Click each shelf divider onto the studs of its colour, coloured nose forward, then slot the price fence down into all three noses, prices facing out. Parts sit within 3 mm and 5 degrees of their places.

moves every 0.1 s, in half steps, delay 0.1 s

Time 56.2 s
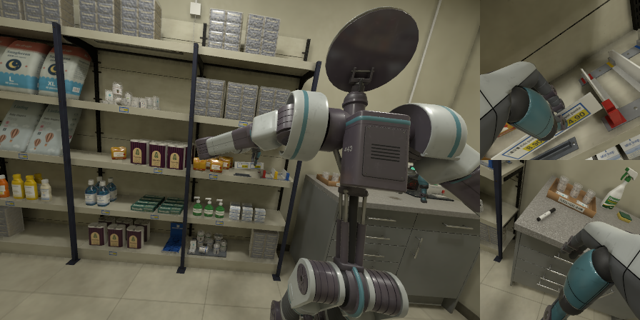C511 R732558470485599496505505600119t521486652i530630654m506630655e732563351 L538567598500600509505509401000t521450652i529433654m505433654e459531482

L613476505e566514559
L615490504502500502500e572516558
L615494504e575516555
L616498502502502500500e578516551
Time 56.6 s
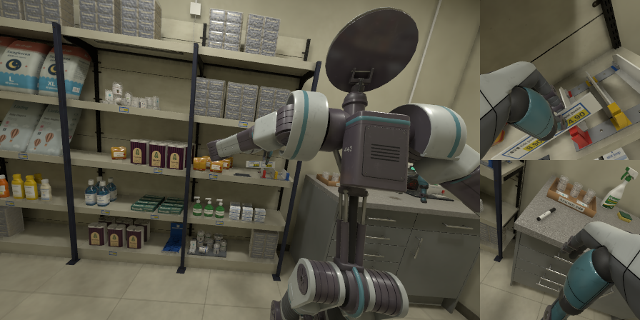C511 R732558470485599496505505600119t521486652i530630654m506630655e732563351 L561563599500599511505511401000t521449652i529433654m505433654e473534494

L614508499502502500500e579518545
L606514500e576518541
L596516500502500500500e571516534
L575520500e559516523
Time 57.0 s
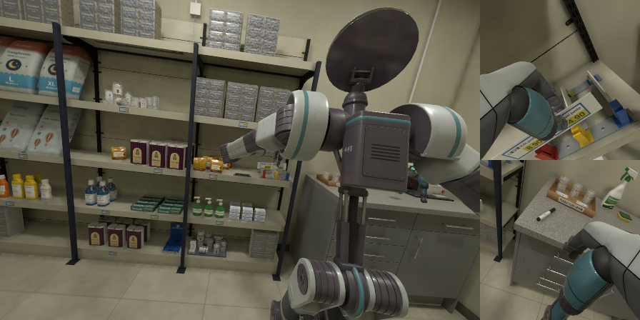C511 R732558470485599496505505600119t521486652i530630654m506630655e732563351 L584565599500599512504512401000t521449652i529433654m505433654e489537504

L555512500502500500500e542510516
L527508499t508452472i499532482m502518490
hold
L498500500
